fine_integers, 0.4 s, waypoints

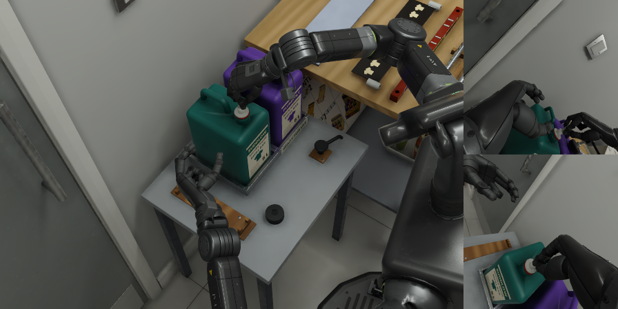R 547 -230 303, 15 -3 -99, 91 38 13, 0, tips 13 45 123, 24 48 125, 5 53 125, -10 43 56, -22 42 51. L 561 -46 325, 9 -100 0, -100 -9 0, 50, tips 15 -14 124, 24 -79 126, 6 -80 126, -10 -40 66, -21 -39 60. Base. Camera 127 541 1397, 29 -47 -83, -91 -41 -8
54657,-23042,30255,16687,24893,933,0,1317,4489,12313,2396,4757,12482,542,5255,12477,-1004,4270,5583,-2172,4171,5120,56087,-4555,32511,12748,-11644,12755,5017,1504,-1420,12435,2356,-7922,12557,647,-7952,12551,-999,-4032,6581,-2121,-3937,5951,0,0,0

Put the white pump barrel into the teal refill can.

54617,-23046,29993,16692,24897,940,0,1621,4885,12194,2216,4520,12357,550,5067,12368,-992,4134,5683,-2096,4061,5243,56102,-4548,32488,12841,-11584,12897,5040,1510,-1381,12427,2353,-7899,12554,643,-7928,12547,-1005,-4021,6573,-2089,-3942,5962,-1,8,-3
